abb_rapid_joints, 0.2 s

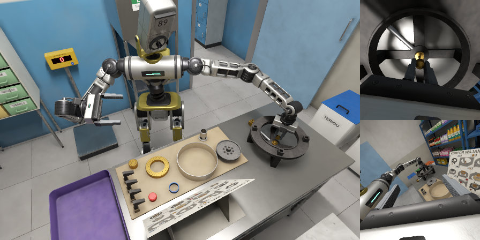R joints 45 36 -10 105 -57 80 -22, 410 -118 402, -6 99 -10, 96 3 -28, 110. L joints 36 85 -45 58 -89 80 117, 324 674 91, 0 0 -100, 56 83 0, 20. Torso joints 470. Base. Camera 1018 111 946, -70 2 -71, 4 100 -1
T_ROB_R: MoveAbsJ [44.5,36.3,-9.7,105.0,-56.9,79.8,-22.4], vmax, fine, tool0;
T_ROB_R: g_MoveTo 110.0;
T_ROB_L: MoveAbsJ [35.8,84.7,-44.9,57.6,-89.0,80.1,116.9], vmax, fine, tool0;
T_ROB_L: g_MoveTo 20.5;
Set_torso [470.5];
Set_base [0.0,0.0,0.0];

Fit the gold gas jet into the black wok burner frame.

T_ROB_L: MoveAbsJ [34.8,84.2,-45.4,57.4,-88.9,78.5,118.6], vmax, fine, tool0;
T_ROB_L: g_MoveTo 0.0;
